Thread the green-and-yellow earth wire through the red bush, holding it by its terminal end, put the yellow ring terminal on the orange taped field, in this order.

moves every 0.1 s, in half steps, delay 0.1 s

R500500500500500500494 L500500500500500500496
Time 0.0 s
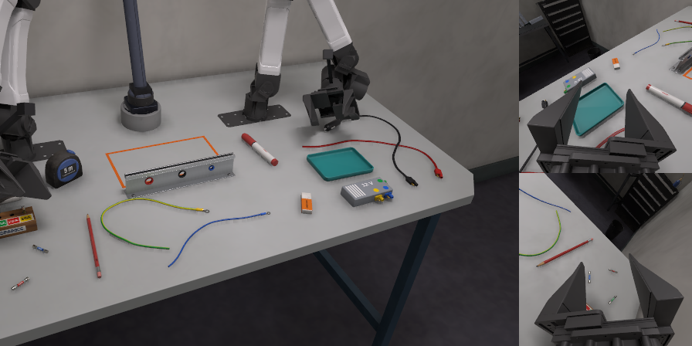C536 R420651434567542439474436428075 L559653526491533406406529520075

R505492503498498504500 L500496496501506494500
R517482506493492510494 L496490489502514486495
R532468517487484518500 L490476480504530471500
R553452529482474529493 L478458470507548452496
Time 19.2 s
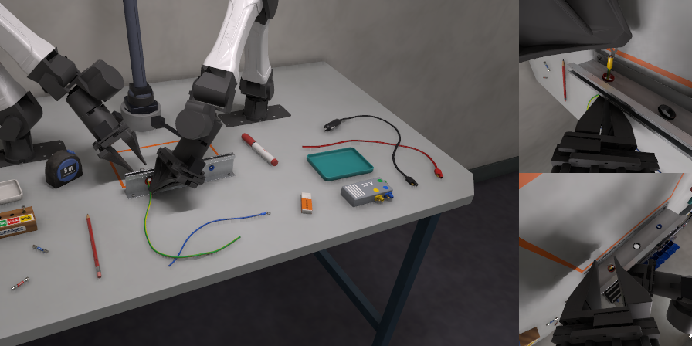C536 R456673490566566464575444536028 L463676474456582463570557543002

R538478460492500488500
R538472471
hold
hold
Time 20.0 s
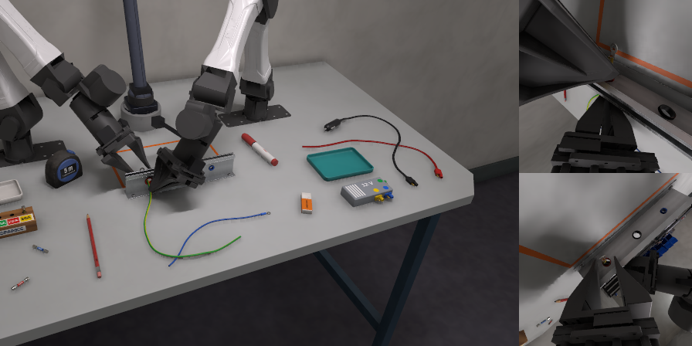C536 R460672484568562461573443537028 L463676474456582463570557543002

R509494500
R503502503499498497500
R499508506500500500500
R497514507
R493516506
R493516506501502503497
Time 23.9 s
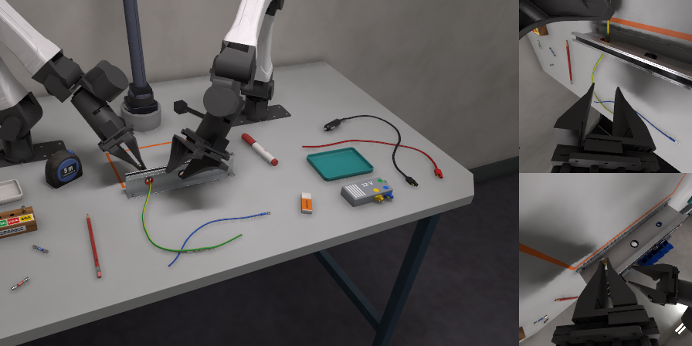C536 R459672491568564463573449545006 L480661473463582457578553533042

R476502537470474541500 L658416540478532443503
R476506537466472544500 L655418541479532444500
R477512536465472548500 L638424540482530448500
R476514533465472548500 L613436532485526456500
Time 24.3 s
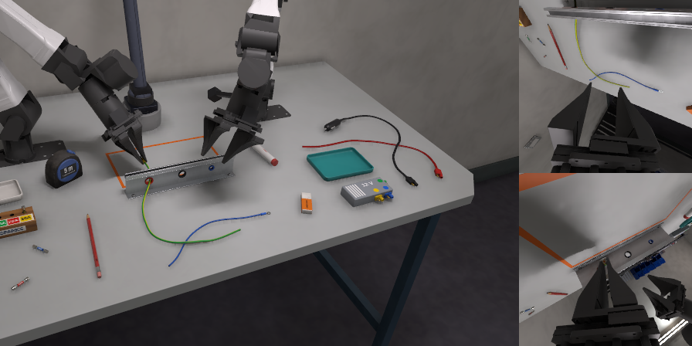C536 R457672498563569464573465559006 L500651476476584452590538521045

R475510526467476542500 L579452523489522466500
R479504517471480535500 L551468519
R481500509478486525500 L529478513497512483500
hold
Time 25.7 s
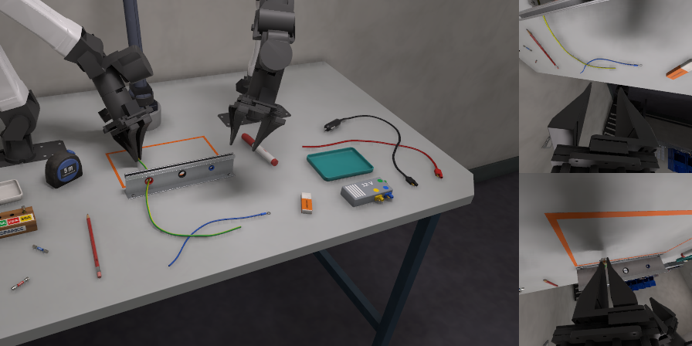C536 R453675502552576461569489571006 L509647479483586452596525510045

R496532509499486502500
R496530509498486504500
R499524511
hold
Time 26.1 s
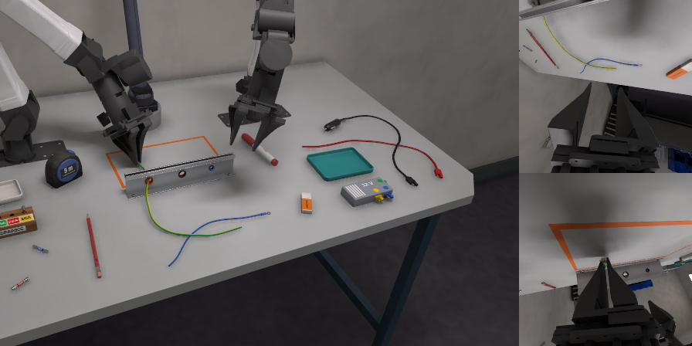C536 R453677502553576462567490574006 L509647479483586452596525510045

hold
hold
hold
R492516507500494504523
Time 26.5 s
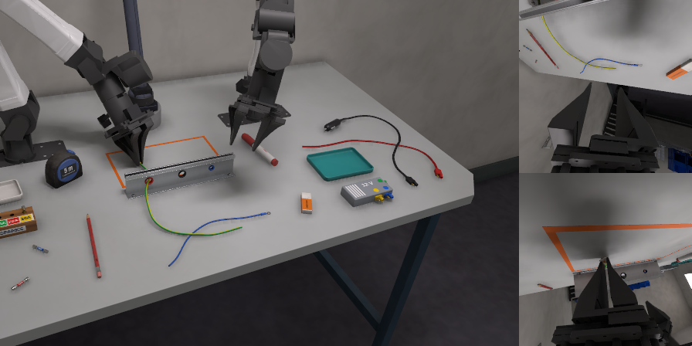C536 R454678503554575463566489575006 L509647479483586452596525510045

hold
hold
hold
R485518500
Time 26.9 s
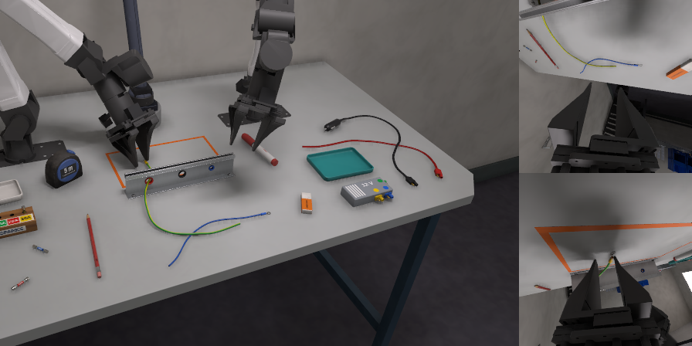C536 R455677504556575464565488575029 L509647479483586452596525510045

hold
R485516500
R487502500 L505480498495500497500
R489486499499496506503
R493458497500498504500
R492428490501500503506
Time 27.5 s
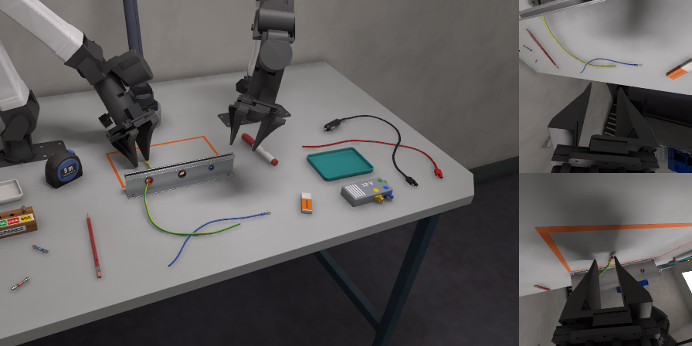C536 R455677504556575464565488575032 L509647479483586451596525510045

R488402479504498500500
R483382466507494499505
R458382443514486504500
R431392426516478512500
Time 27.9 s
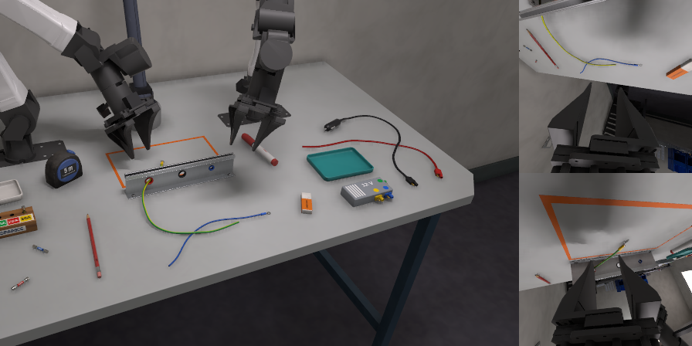C536 R455665501558574464565485574043 L509647479483586451596525510045

R414406419520470518500
R409418425522462519500
R419438447524458520500
R432458471522458519503
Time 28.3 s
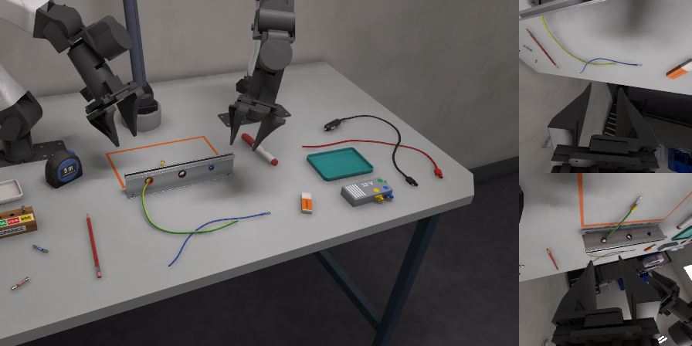C536 R447652486556577469565482574043 L509647479483586451596525510045

R451474497
R468488512515468511500
hold
hold
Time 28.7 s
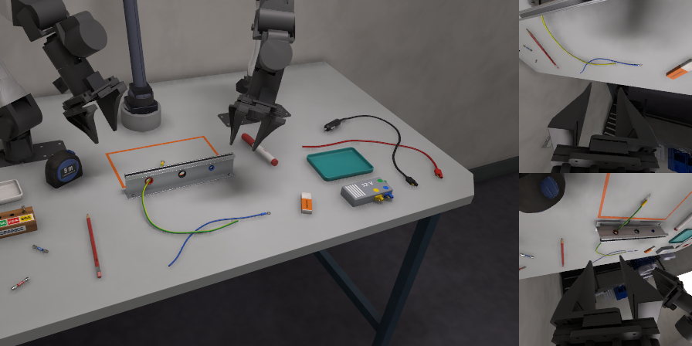C536 R440648482555582481557480579046 L509647479483586451596525510045

hold
hold
hold
hold
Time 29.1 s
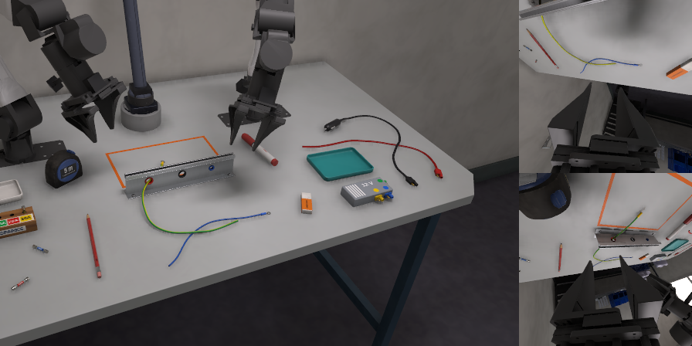C536 R439649484554583486554479582046 L509647479483586451596525510045

hold
hold
hold
hold
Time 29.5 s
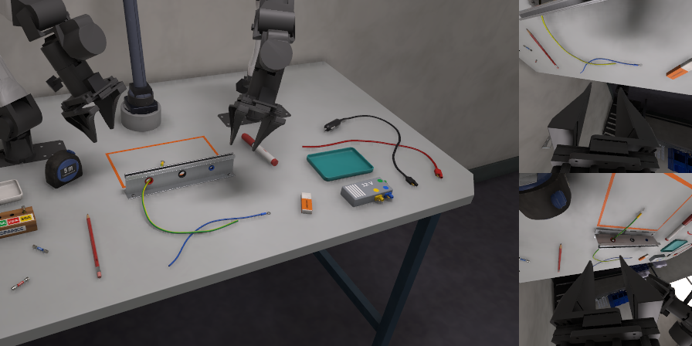C536 R439649484554583486553479582046 L509647479483586451596525510045

hold
hold
hold
hold
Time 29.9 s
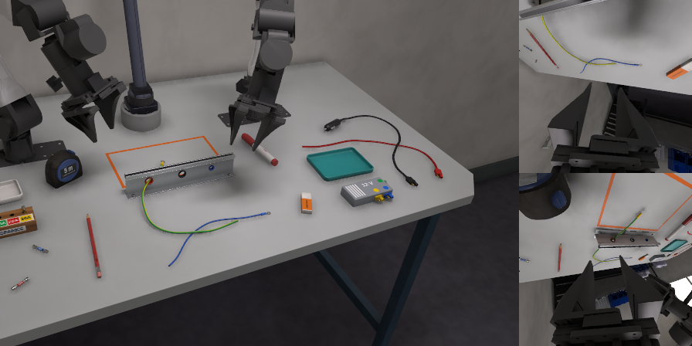C536 R439649484554583486553479582046 L509647479483586451596525510045

done
